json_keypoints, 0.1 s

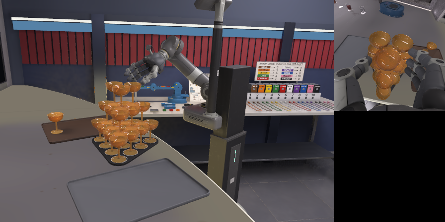R 77 595 344, 8 81 -58, 100 -9 0, 96, tips 0 -60 176, 30 58 178, 0 59 178, -30 58 178. Base. Camera -957 1402 575, 68 -67 -29, -69 -72 3
{"arm": {"points": [68.4, 497.2, 413.4, 19.8, 600.1, 344.2, 135.1, 589.6, 344.4], "thumb": [0.0, -60.5, 176.0], "index": [30.3, 58.0, 177.8], "middle": [0.0, 58.5, 177.8], "ring": [-30.3, 58.2, 177.8]}, "base": [0.0, 0.0, 0.000]}

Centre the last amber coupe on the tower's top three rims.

{"arm": {"points": [100.6, 492.6, 440.5, 51.6, 595.4, 371.0, 167.7, 584.7, 371.2], "thumb": [0.0, -61.0, 175.9], "index": [30.3, 58.5, 177.7], "middle": [0.0, 58.3, 177.7], "ring": [-30.3, 58.0, 177.7]}}
